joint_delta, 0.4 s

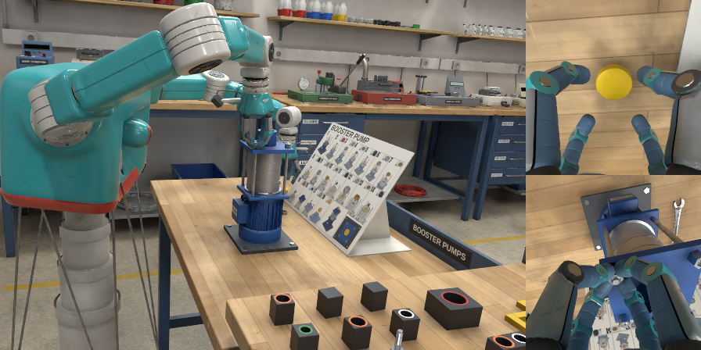R joints 115 52 -86 104 115 -76 21, 431 -86 267, 6 13 -99, 60 79 15, 8, tips 0 -8 121, 11 0 123, 0 14 124, -10 0 122. L joints 79 61 -83 76 -85 75 -1, 552 360 54, 0 0 -100, 86 -52 0, 60, tips 0 37 123, 37 0 123, 0 -36 123, -36 0 123. Torso joints 349. Base. Camera 387 -1174 498, 6 96 -27, 100 -4 7

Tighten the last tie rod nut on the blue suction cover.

R470507547507474485162509t500494500i506500500m500505500r494500500 L500501500501500500500499t500499500i500500500m500500500r500500500 B500500500
